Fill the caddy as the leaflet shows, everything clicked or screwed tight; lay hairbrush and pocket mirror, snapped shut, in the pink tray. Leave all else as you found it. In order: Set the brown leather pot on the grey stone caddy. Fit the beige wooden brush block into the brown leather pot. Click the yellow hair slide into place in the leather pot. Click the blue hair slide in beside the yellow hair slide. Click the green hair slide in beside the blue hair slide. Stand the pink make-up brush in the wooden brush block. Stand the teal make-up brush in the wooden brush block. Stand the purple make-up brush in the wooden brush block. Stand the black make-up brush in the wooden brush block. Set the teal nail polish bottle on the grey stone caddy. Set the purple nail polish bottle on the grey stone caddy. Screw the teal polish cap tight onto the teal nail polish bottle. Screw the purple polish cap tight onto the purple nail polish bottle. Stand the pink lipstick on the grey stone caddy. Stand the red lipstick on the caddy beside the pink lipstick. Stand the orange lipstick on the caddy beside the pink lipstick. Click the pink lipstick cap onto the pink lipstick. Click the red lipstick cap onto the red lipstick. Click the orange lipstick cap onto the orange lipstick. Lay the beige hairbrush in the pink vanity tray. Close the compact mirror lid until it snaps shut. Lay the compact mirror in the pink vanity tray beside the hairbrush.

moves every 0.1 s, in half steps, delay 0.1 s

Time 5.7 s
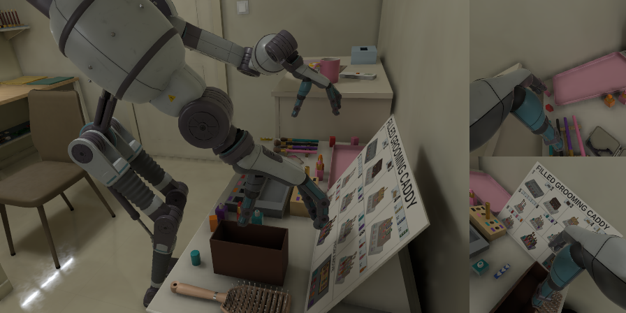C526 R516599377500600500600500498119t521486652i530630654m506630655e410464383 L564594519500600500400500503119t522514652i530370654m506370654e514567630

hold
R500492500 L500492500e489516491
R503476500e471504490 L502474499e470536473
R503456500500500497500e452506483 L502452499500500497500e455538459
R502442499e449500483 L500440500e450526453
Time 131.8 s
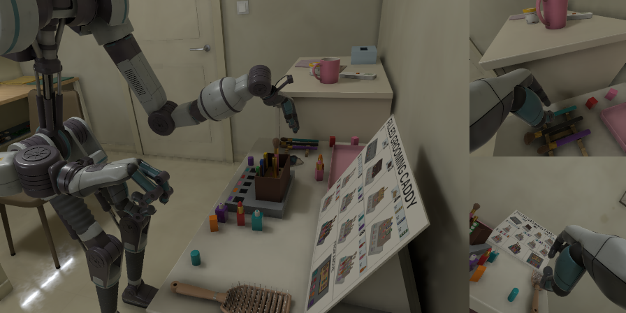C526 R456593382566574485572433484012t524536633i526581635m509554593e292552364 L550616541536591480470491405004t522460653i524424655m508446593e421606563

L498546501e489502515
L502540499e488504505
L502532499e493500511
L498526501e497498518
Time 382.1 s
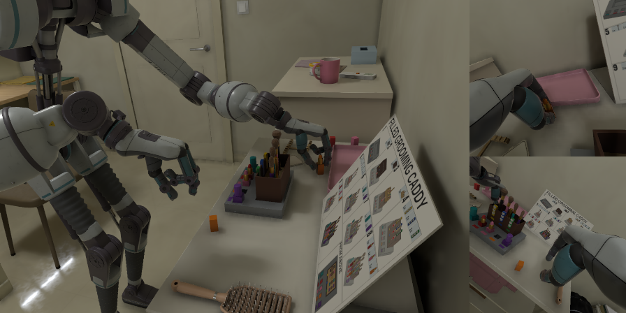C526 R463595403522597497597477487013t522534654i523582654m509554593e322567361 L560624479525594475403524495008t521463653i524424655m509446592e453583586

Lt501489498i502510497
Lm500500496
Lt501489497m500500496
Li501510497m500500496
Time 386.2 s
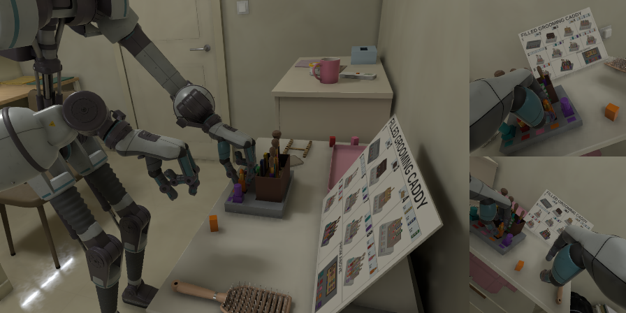C526 R463595403522597497597477487013t522534654i523582654m509554593e322567361 L497616447511595470406519527005t522461653i524425655m509445579e443591583

L501508502
L500510500
L500510500
L500508500
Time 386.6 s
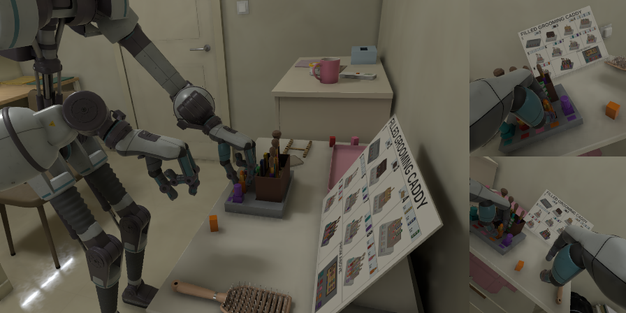C526 R463595403522597497597477487013t522534654i523582654m509554593e322567361 L497617447511595470406519527005t522461653i524425655m509445579e442591583

L500506500
L500504500
hold
hold
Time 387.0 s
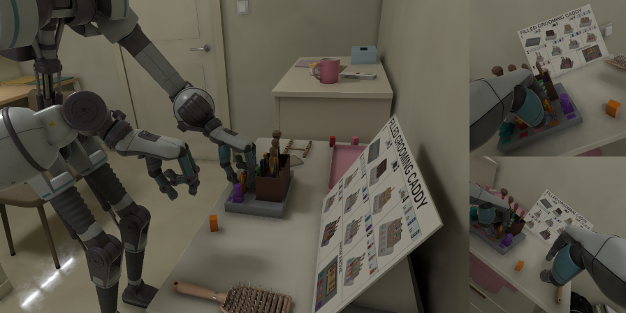C526 R463595403522597497597477487013t522534654i523582654m509554593e322567361 L497619447511595470406519527005t522461653i524425655m509445579e441592583

L500502500
L500506500
hold
hold
hold
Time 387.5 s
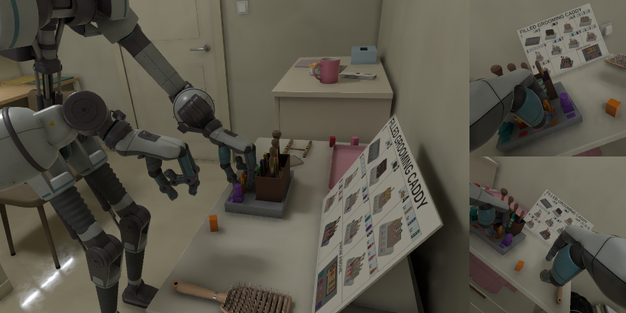C526 R463595403522597497597477487013t522534654i523582654m509554593e322567361 L497620447511595470406519527005t522461653i524425655m509445579e441592583

Lt501495499i501505499
Lt500499500i500501500
Lt500501500i500499500
hold
Lt500501500i500499500
hold
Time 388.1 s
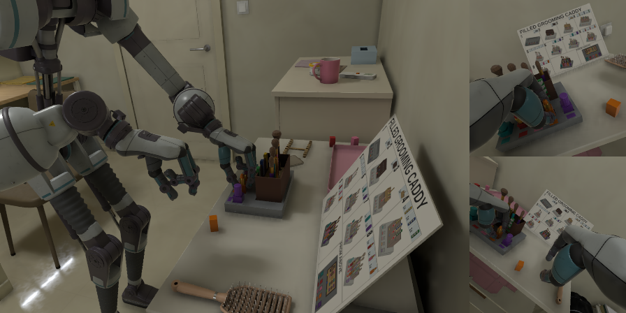C526 R463595403522597497597477487013t522534654i523582654m509554593e322567361 L497619447511595470406519527008t521463653i524423655m509445579e441592583

Lt500504500i499496500
hold
Lt500502500i499496500m500501505
hold
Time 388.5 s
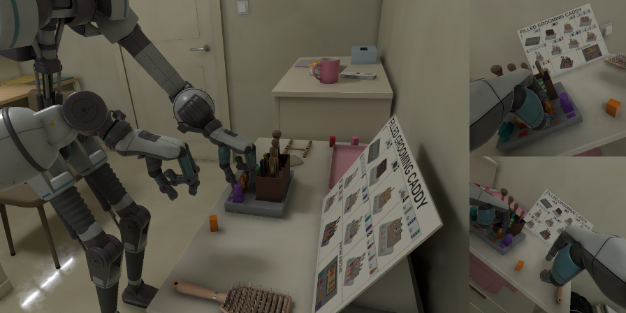C526 R463595403522597497597477487013t522534654i523582654m509554593e322567361 L497619447511595470406519527014t521466653i523419655m509445579e441592583

Lm500503506
Lm499500507
hold
Lm500498504
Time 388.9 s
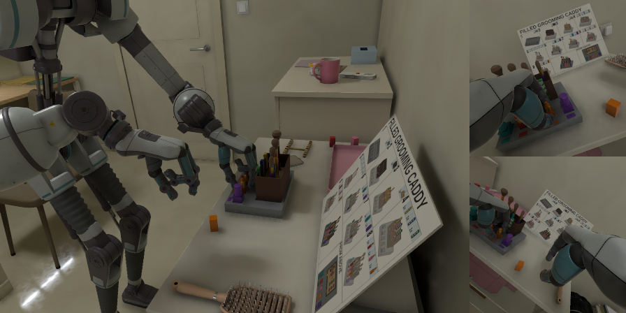C526 R463595403522597497597477487013t522534654i523582654m509554593e322567361 L497619447511595470406519527013t521466653i523418655m509447588e441592583

Lm500500503
Lm500500503
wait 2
L500494500
L500480500
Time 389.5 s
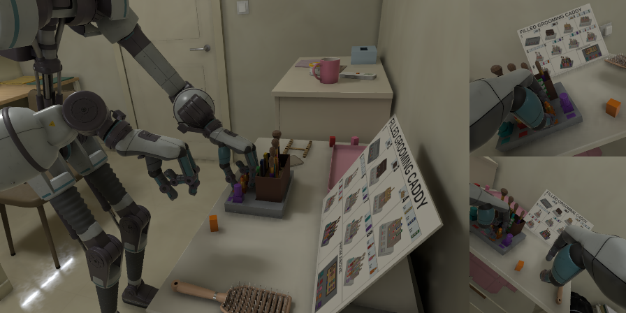C526 R463595403522597497597477487013t522534654i523582654m509554593e322567361 L497619447511595470406519527014t521466653i523418655m509446592e441592583

L500464500e516492500
L500454500e520490499
L500456500e517490496
L500460500e515492496
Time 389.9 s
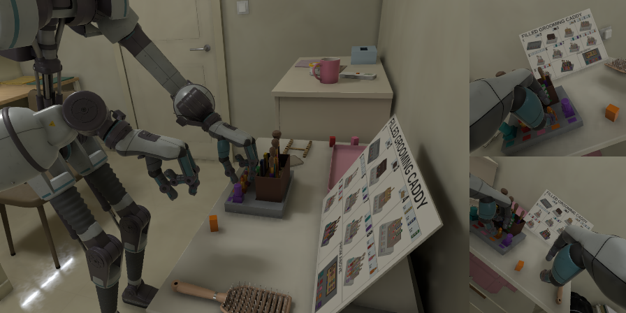C526 R463595403522597497596477487013t522534654i523582654m509554593e322567361 L497613447511595470406520527014t521466653i523418655m509446592e444591583

L502470499500500500500
L500484500
L500494500
L500498500
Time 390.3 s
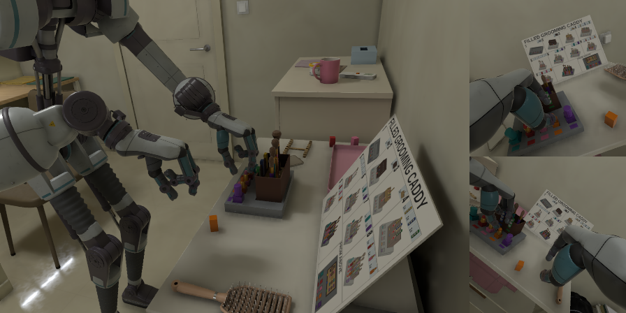C526 R463595403522597497597477487013t522534654i523582654m509554593e322567361 L497607447511595470406520527014t521466653i523418655m509446592e446589582

hold
hold
hold
L497492524503496500500t500502500i500498500
L496484551507490499500t500504500i500496500
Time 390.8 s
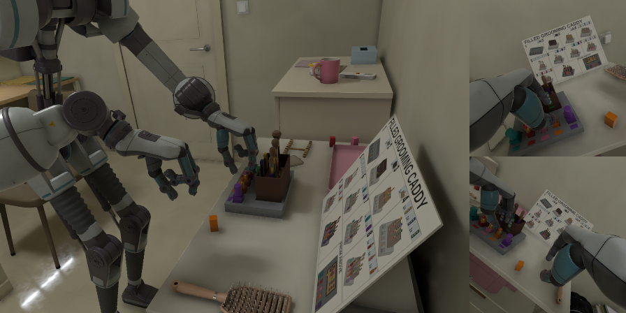C526 R463595403522597497597477487013t522534654i523582654m509554593e322567361 L497607447511595470406520527014t521466653i523418655m509446592e446589582

L502478577512486498500e501486538
L514476588516484497500e508480543
L533476595517482499500e513474544
L550480594517482499500e515470542
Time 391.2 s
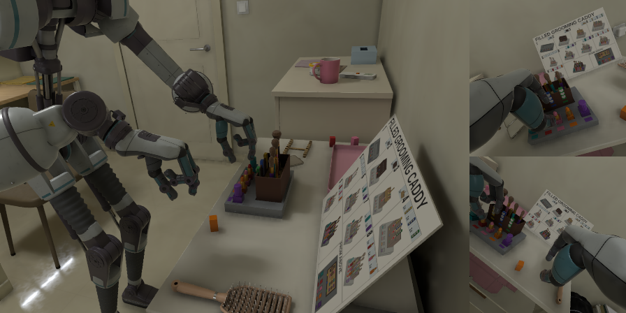C526 R463595403522597497596477487013t522534654i523582654m509554593e322567361 L498603461515596478404519520019t521470653i523414655m509446593e445587590

L566486591516482500500e520468539
L577488584516482500500e521466534
L582494578514484498500e522468529
L588496573513486497500e523468525
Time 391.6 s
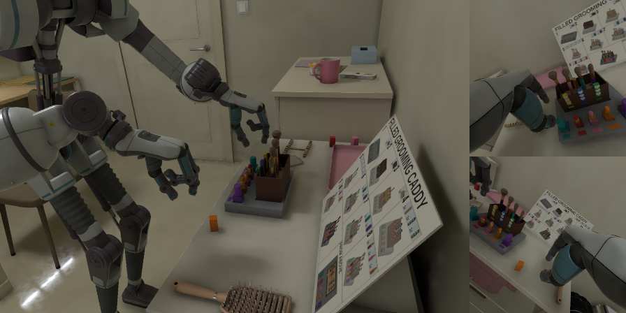C526 R463595403522597497597477487013t522534654i523582654m509554593e322567361 L510600480517598490402518509020t521470653i523414655m509446593e449581598

L591500570513488500500e522472520
L594498567512488498500e523472515
L596500563512486498500e525472511
L594504562512486498500
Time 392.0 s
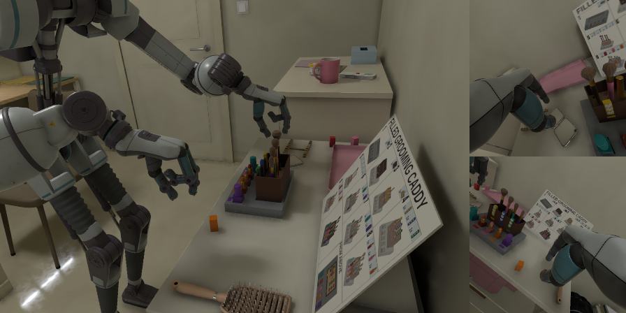C526 R463595403522597497596477487013t522534654i523582654m509554593e322567361 L529599495518598500402518502020t521470653i523414655m509446593e453575603

L599504558512488498500
L599508555512488498500
L601512551510488497500e528480487
L601516545510488497500e530482480
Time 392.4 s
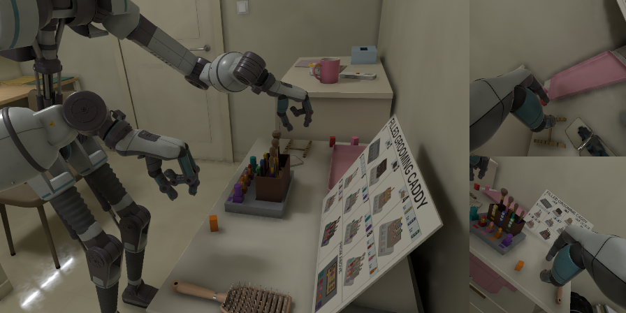C526 R463595403522597496596477487013t522534654i523582654m509554593e322567361 L549601508518598510402519494020t521470653i523414655m509446593e458570602

L606518541510488497500e532484470
L606522536510488497500e535488460
L605522531510490497500
L602526524510490497500
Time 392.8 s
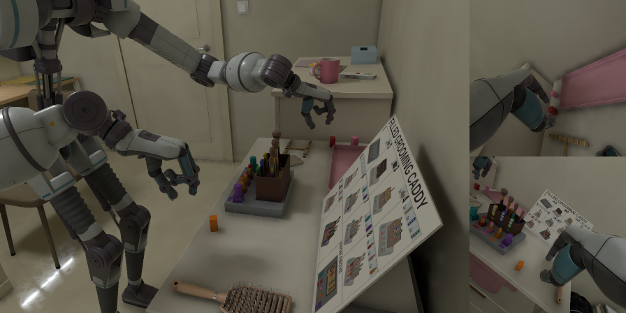C526 R463595403522597496596477487013t522534654i523582654m509554593e322567361 L571604517518597519403520487020t521470653i523414655m509446593e465566597

L595526519507490496500
L585526514507492496500
L574524513507494496500
L565520508506496498500e528484455
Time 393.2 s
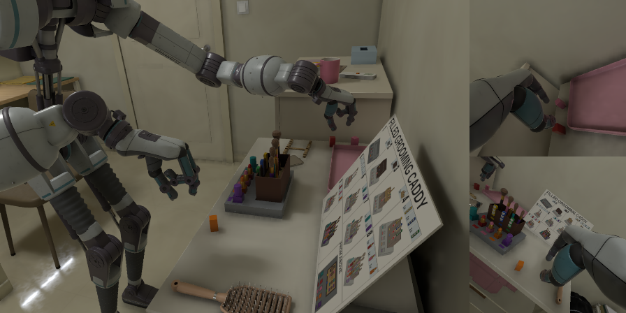C526 R464595403522597496597477487013t522534654i523582654m509554593e322567361 L591610522517595526404522482020t521470653i523414655m509446593e473564585

L552516506505496496500e523484462
L541512505
L524508501503498497500
L510506499
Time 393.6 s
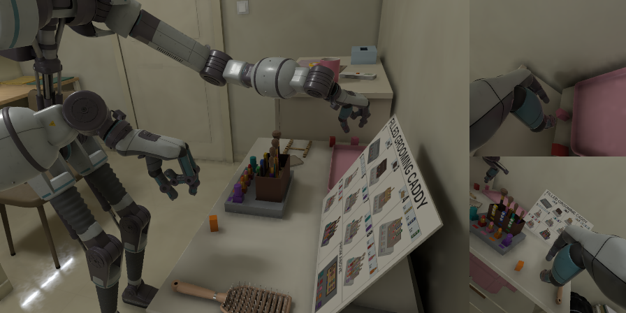C526 R464595403522597496596477487013t522534654i523582654m509554593e322567361 L602613524517594530405523479020t521470653i523414655m509446593e478561576

L503500497
hold
hold
L500518500
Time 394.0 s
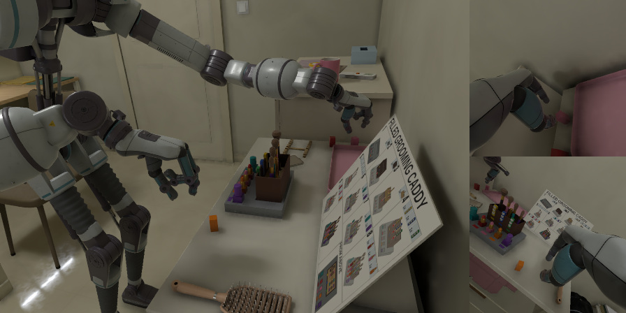C526 R463595403522597497597477487013t522534654i523582654m509554593e322567361 L604613524517594531405524479020t521470653i523414655m509446593e478561575

L500536500499500498500
L500548500
L501540502
L501534502
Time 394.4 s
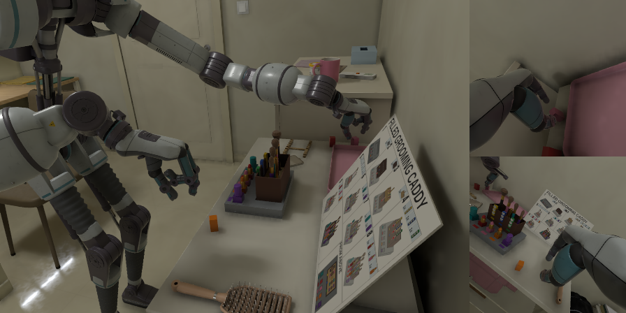C526 R463595403522597497597477487013t522534654i523582654m509554593e322567361 L604620524517594530405524479020t521470653i523414655m509446593e477563573

L500526500
L499516498
hold
hold
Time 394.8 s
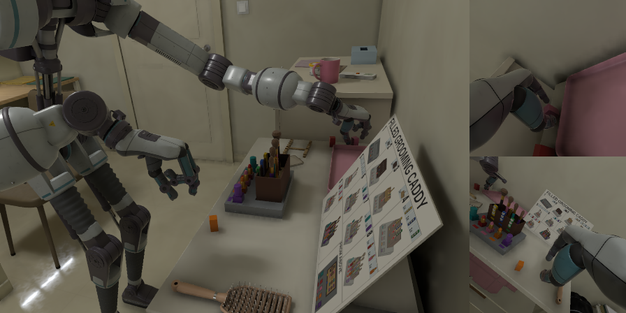C526 R463595403522597497597477487013t522534654i523582654m509554593e322567361 L604625524517594530405524479020t521470653i523414655m509446593e476564572

hold
Lt500495500i500506500
Lt500493500i500507500
Li501507500
Lt500495500i501508500
Lt500495500i501507500
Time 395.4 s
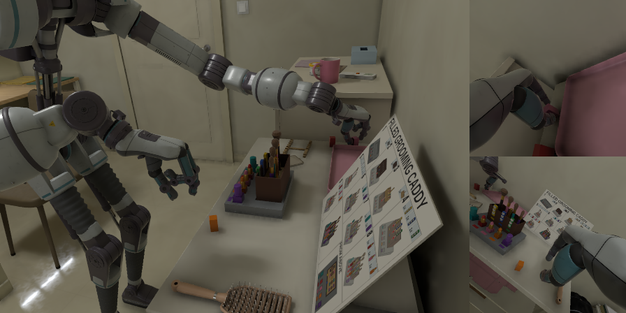C526 R463595403522597497597477487013t522534654i523582654m509554593e322567361 L604625524518594530405525479010t521464653i523420655m509446593e476564572

Lt500495500i501507500
Lt501497499i501505498
Lt501493497i501509496m500500497
Lt501488496i501512495m500501496
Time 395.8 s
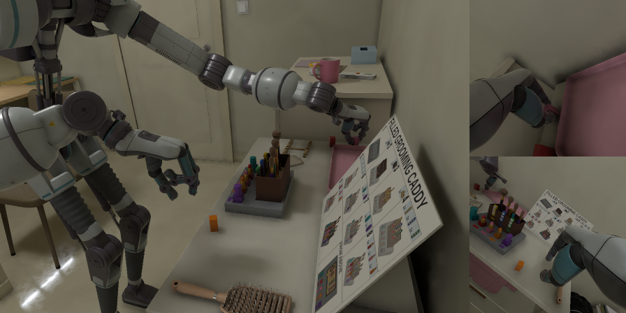C526 R463595403522597497596477487013t522534654i523582654m509554593e322567361 L604625524518594530405525479006t521462654i524425656m508446593e476564572

Lt501487496m500500496
Lm500500496
Li502510497m500500496
Lm500500496
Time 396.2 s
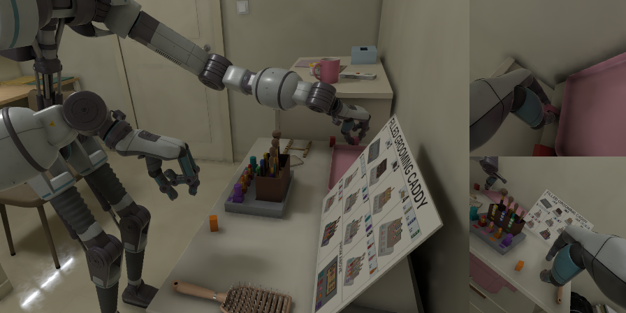C526 R463595403522597497597477487013t522534654i523582654m509554593e322567361 L604625524518594530405525479005t521462653i524427654m509446588e476564572

hold
Lm500500496
L500490500
L498470501t502488497m500500496
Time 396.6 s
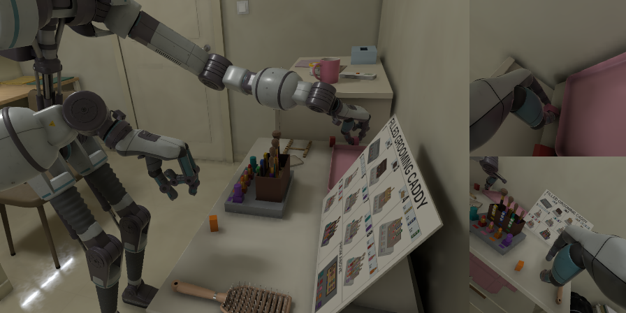C526 R463595403522597497597477487013t522534654i523582654m509554593e322567361 L604625524518594530405525479005t521462653i525426655m509446583e476564572

L486450499e504488526
L468440496498502501500m500499498
L441442492500504503500
L416450490500506503500
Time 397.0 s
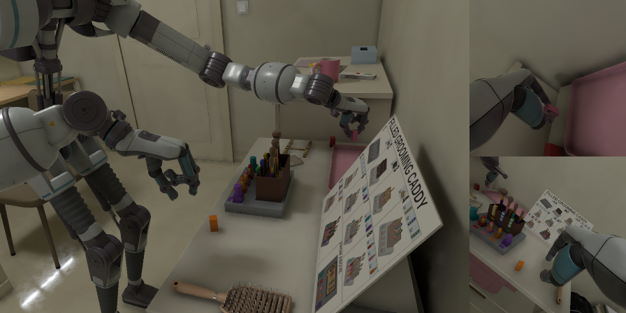C526 R464595403522597497596477487013t522534654i523582654m509554593e322567361 L601616524518594530405525480005t521462653i525427655m509445579e476563577

L397458487501508502500
L392462487501508502500e466510565
L392466481500508503500e471506556
L394470477500508503500e474506543
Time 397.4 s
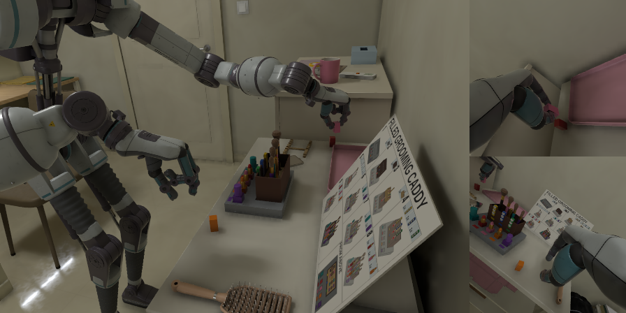C526 R463595403522597497597477487013t522534654i523582654m509554593e322567361 L582606521520594529404525485006t521462653i525427655m509445579e469566590

L395476469500508503500e473510530
L395478463500508503500e477512519
L394484456501508504500e481516508
L396488452501508504500e483518501
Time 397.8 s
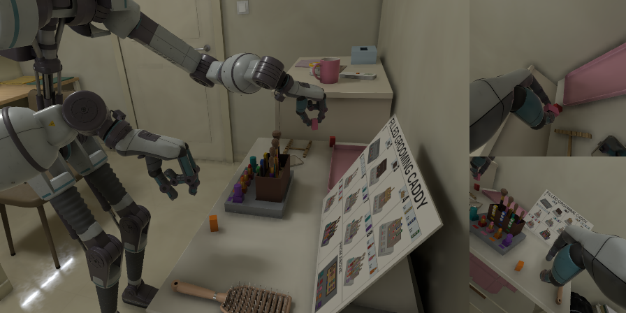C526 R463595403522597497597477487013t522534654i523582654m509554593e322567361 L557600514522594526403525491006t521462653i525427655m509445579e463568599

L399492446501510502500e486520493
L401494442501510502500e487522488
L400498441500510503500e489524478
L403498438500510503500e488524471
